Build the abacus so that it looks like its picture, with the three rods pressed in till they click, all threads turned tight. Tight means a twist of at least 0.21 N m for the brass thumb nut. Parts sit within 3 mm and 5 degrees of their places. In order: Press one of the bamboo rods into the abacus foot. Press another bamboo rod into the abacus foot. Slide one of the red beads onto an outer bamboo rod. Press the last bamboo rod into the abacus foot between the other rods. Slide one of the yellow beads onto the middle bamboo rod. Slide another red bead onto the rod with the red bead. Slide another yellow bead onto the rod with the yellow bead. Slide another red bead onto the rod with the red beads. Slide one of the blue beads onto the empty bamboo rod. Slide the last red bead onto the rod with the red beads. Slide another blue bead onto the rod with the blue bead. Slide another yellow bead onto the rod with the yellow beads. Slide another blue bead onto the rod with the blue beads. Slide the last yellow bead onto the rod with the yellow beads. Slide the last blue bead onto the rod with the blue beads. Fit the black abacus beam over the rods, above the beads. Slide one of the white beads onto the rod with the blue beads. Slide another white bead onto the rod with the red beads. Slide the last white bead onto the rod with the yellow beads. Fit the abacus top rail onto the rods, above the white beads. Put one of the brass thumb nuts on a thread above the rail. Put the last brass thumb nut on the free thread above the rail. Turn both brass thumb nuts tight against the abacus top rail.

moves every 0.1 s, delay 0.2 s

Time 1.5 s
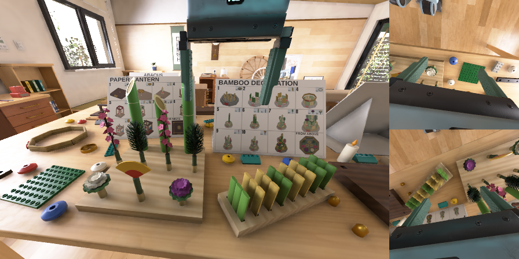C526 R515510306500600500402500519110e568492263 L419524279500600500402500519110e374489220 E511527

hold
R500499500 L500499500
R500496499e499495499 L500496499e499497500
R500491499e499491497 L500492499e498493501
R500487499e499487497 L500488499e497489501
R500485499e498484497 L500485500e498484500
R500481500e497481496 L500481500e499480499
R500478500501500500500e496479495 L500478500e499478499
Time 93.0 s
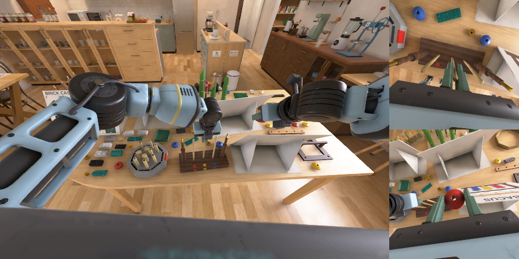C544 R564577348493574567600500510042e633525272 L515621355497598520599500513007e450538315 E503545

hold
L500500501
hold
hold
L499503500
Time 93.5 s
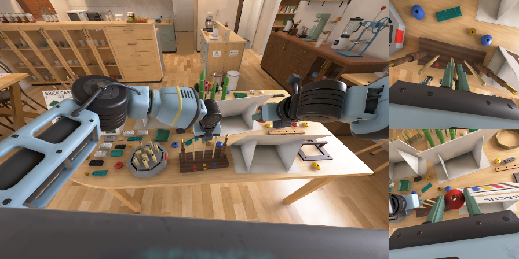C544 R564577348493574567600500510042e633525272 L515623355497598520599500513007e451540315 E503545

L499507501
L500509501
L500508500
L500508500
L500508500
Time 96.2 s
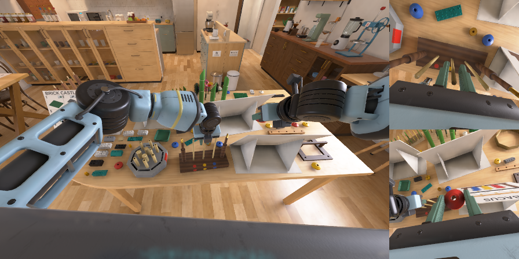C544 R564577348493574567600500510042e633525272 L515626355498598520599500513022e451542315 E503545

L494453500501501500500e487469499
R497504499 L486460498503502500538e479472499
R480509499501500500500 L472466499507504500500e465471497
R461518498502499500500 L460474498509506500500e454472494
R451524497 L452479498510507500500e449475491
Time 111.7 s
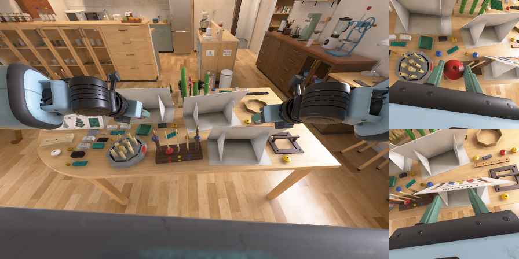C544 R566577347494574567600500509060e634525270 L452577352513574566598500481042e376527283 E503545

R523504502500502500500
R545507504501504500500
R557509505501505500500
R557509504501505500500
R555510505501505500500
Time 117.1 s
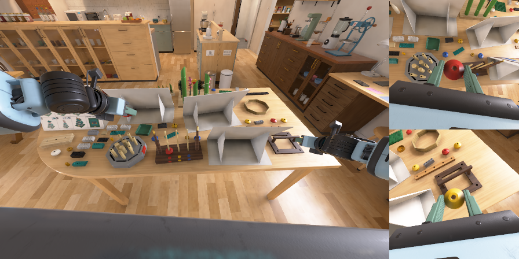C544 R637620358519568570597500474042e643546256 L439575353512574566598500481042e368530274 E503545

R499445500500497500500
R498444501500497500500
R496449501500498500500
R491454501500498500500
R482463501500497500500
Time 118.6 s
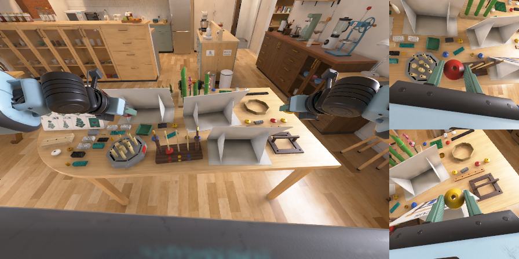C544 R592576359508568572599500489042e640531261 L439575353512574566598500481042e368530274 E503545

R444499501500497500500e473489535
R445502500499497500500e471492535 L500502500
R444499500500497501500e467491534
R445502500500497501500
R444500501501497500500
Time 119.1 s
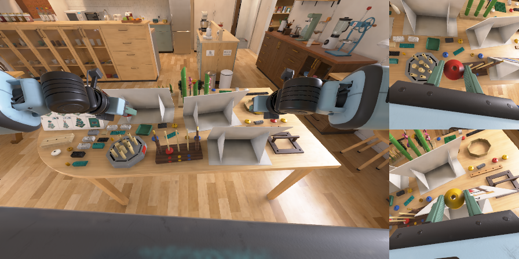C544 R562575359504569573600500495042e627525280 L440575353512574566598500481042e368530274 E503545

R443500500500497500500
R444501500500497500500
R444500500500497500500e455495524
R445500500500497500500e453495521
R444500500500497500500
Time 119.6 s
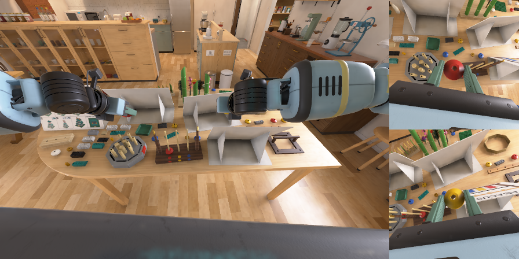C544 R532576359500568573600500500042e606522296 L440575353512574566598500481042e368530274 E503545

R444501500500497500500
R444499500501497501500
R445500500500497501500
R449505500500497500500
R455510500500497500500
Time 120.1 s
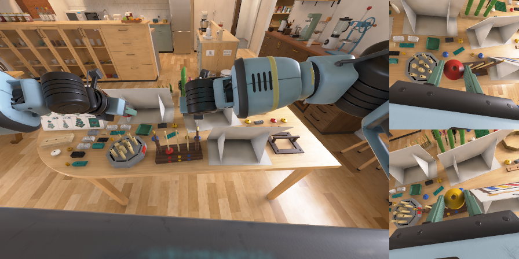C544 R502576359497568573600500505042e580522305 L439575353512574566598500481042e368530274 E503545

R464520500501497500500
R475529500501497500500e475516502
R486540500500497500500e485520503
R493547500500497501500e492526503
R498555499500497501500
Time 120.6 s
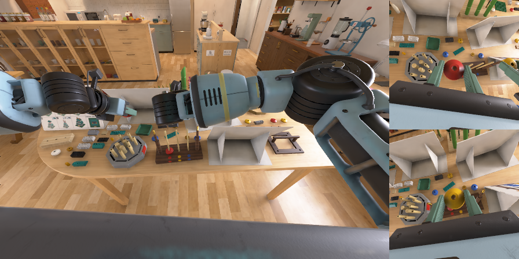C544 R482586360493568573600499510042e560528308 L440576353512574566598500481042e368530274 E503545

R499549500501497500500
R500533499500498500500
R500510499
hold
hold
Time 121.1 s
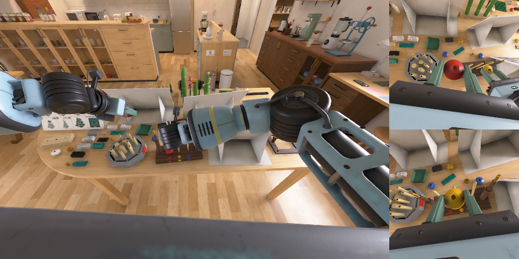C544 R481608359490568573599500514042e557542309 L440576353512574566598500481042e368530274 E503545

R497502519
R495504534
R496510526
R499516510500500500500
R500528501
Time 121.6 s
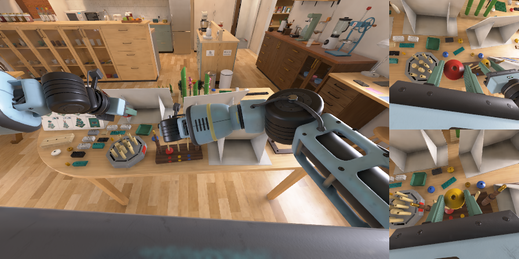C544 R480609367490568572599500514042e554544309 L439576353512574566598500481042e368530274 E503545

R501540499
R500548500
R500549500e488530494
R500549500e487530492
R500548500
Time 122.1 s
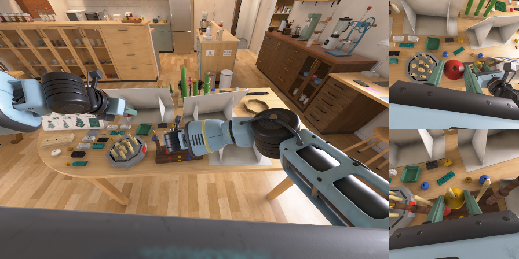C544 R480629369490568572599500514042e551556308 L440576353512574566598500481042e368530274 E503545

R500544500e491537487
R500536500500500500510e493533487
R500522500
hold
hold
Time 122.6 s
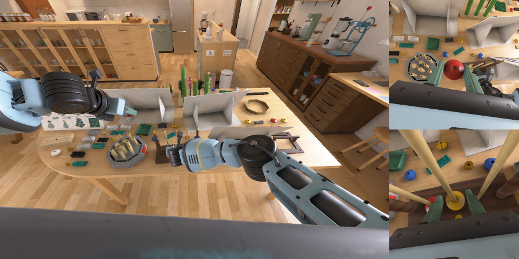C544 R480652369490569572599499514052e545573302 L439576353512574566598500481042e368530274 E503545

hold
hold
R503485484
R505470469
R509461469
R512459477499501500508
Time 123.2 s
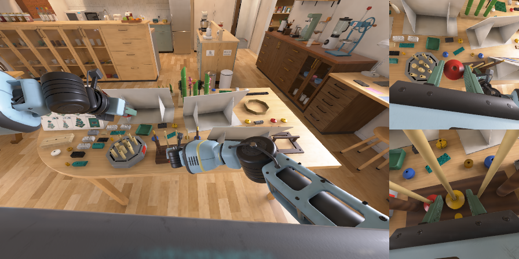C544 R480650366490568572599499514052e547573302 L440576353513574566598500481042e368530274 E503545

R516455487
R518453494499501500500
R520452498e526464506
R521451499499501500500e525463504 L502502500500499500500
R521451499498501500500 L513515502501496500500
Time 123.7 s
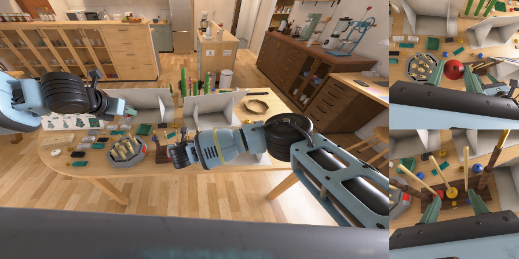C544 R486630356491569572599500513060e562558308 L440576353513574566598500481042e368530274 E503545

R521453498 L526531503502492500500
R523453499499500499500 L533537504503489500500
R526456498499501499500 L533537504503489500500
R530463497 L532537504503489500500
R535470497498501500500 L532537503504490500500e541516538
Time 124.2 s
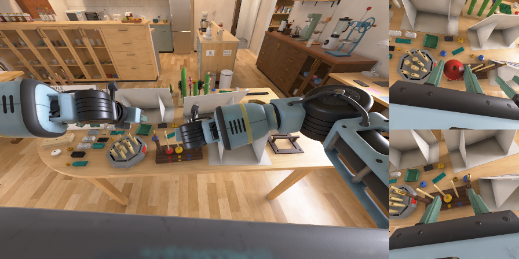C544 R498602354491570571599500512060e576540309 L449586354506573568600500491042e376532285 E503545

R541478497 L532537504504490500500
R547483496 L530534503503490500500
R550488495499500500500e546489478 L519521501
R551489495499501500500 L507507500501498500500
R550490495499501499500
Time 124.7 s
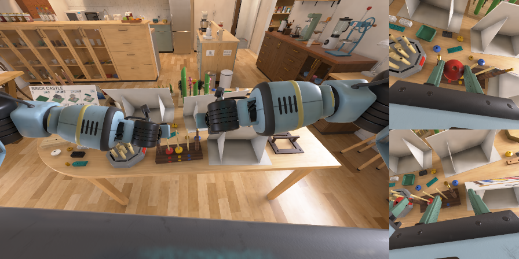C544 R518587352492572569599500511060e596530302 L465606356492569572599500511042e398542304 E503545

R550491495498501499500
R552490496
R552491495
R551490495499501500500
R548491495498501500500
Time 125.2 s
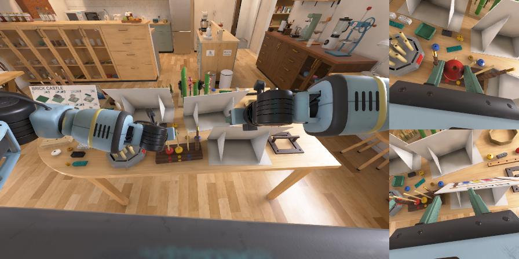C544 R546581350493573568600500510060e621528287 L467608356491568573599500512042e400543306 E503545

R529494497
R511498499
hold
hold
hold
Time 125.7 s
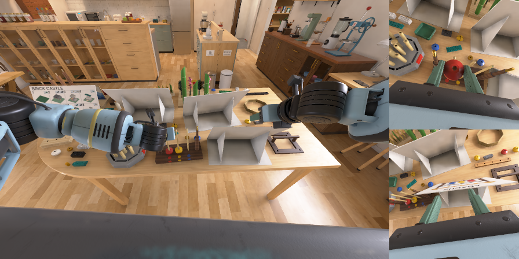C544 R565577348493574567600501509060e634529272 L467608356491568573599500512042e400543306 E503545

hold
L500499500
hold
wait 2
L498502519
L496505535
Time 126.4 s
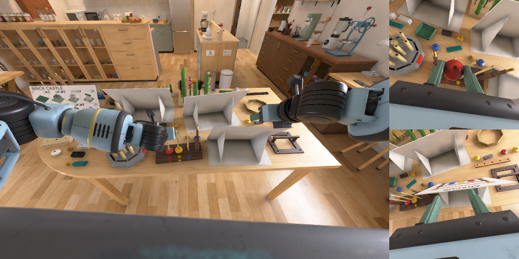C544 R565577348494574567600501509060e634529272 L467608356491568573599500512042e400543306 E503545

L497510527
L499516510
L500527500
L500540498
L500547500
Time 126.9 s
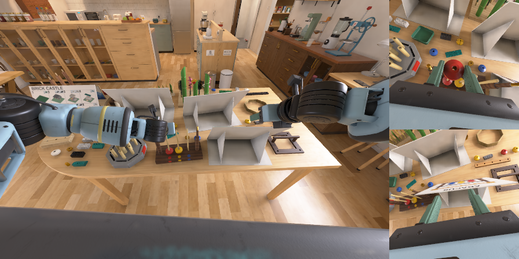C544 R565577348494574566600501509060e634529272 L466611366491568573599500513042e402545306 E503545

L500547501500500500500e511525502
Re499496500 L500548500e513525501
L499547500
L499542500
L500536499500500500510
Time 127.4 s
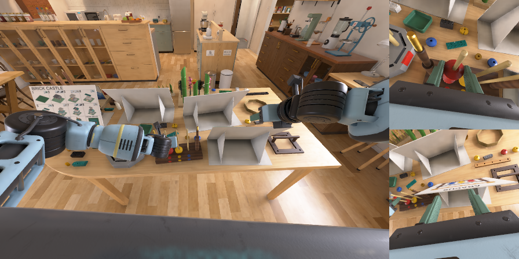C544 R565577348494574566600501509060e633529272 L466635366491568572599500513042e407559308 E503545

L500521500
hold
hold
hold
hold
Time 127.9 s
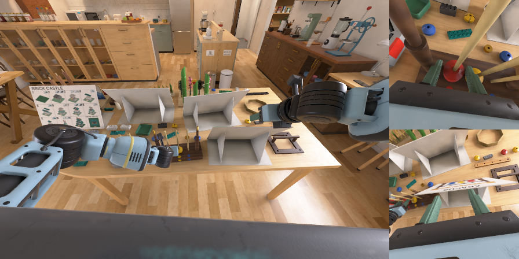C544 R565577348494574567600501509060e633528272 L466650366491568573599500513052e411568307 E503545

L502485483
L504469468
L502459469500502500500
L497456478499504500508e480471498
L491453489498505500500
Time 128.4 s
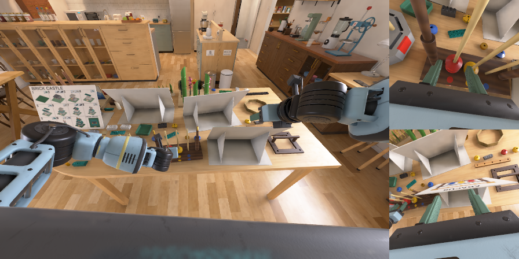C544 R565577348493574567600501509060e633528272 L467641358491568573599500512052e407565306 E503545

L487450497497506500500
L486448500497507500500
L486448500498508500500
L486449500498508500500
L486449500498507500500
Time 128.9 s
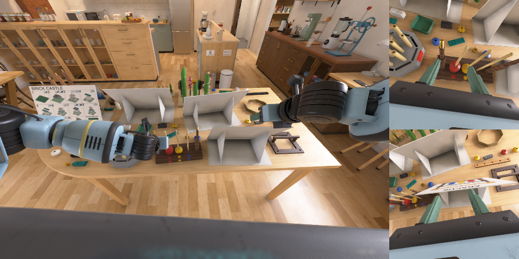C544 R565577348493574567600501509060e634528272 L461615353499571571600500501060e393547302 E503545

L485448500498507500500e477467476
L486449500497508500500
L486449500497508500500
L487453500498507500500
L492470500499504500500
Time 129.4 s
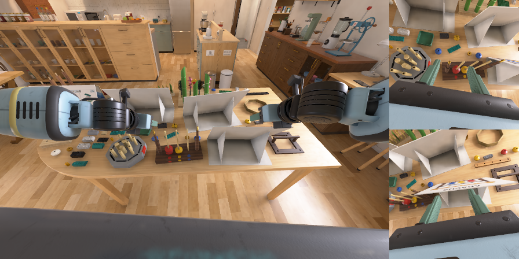C544 R565577347493574566600501509060e633528272 L454587353509574567599500486060e380530289 E503545

hold
L500500501
hold
hold
hold
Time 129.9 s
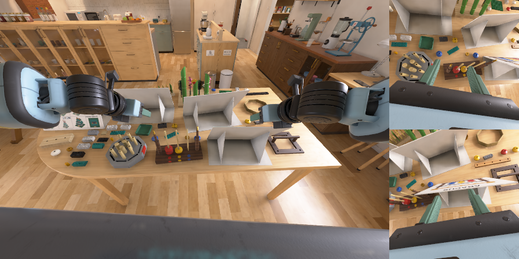C544 R565577347494574566600501509060e633528272 L451577353513574566598500481060e375526282 E503545

L499501500
hold
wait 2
B501500498
B505497492
B511493482
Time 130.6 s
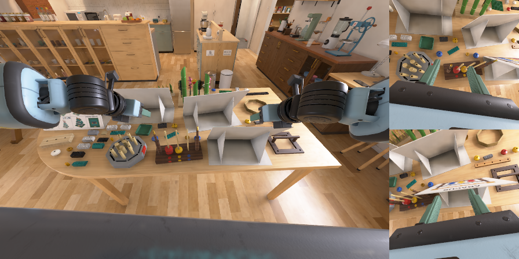C544 R565577347494574567600501509060e633528272 L450577353512574566598500481060e375526282 E503545

B517489472
B523485463
B528482455
B532479447
B536475440
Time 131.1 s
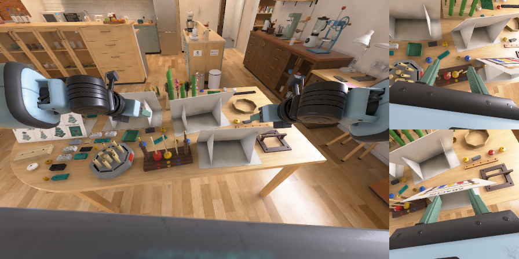C544 R565577347494574567600501509060e632528273 L451577353513574566598500481060e373526279 E503545

B539472434
B542470429
B545468424
B546467421
B547466419
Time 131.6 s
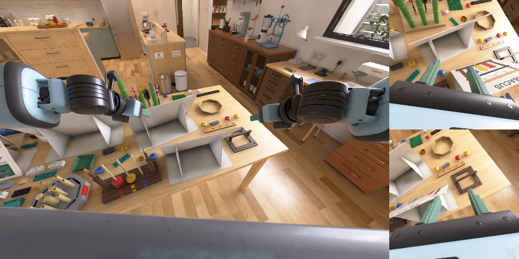C544 R565577347494574567600501509060e631528273 L451577353513574566598500481060e372526276 E503545

B548466418
B548466419
B547466420
B546467423
B544469425
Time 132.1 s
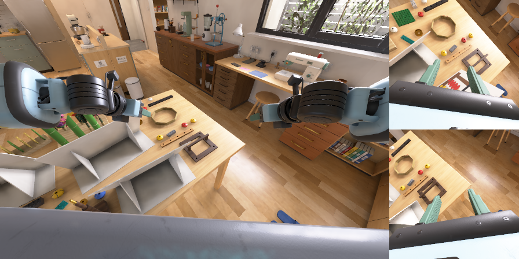C544 R565577347493574566600501509060e631528272 L451577353512575566598500481060e372526276 E503545

B541471431
B538474436
B534477443
B530480450
B525483458
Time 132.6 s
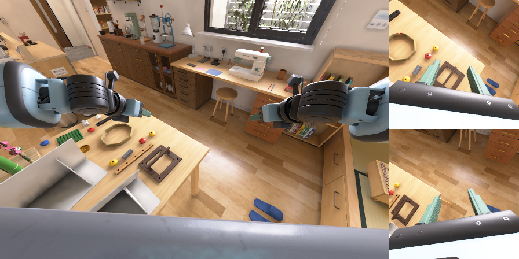C544 R564577347493574566600501509060e631528272 L450577353512575565598500481060e372526277 E503545

B520487467
B514491476
B509494485
hold
hold
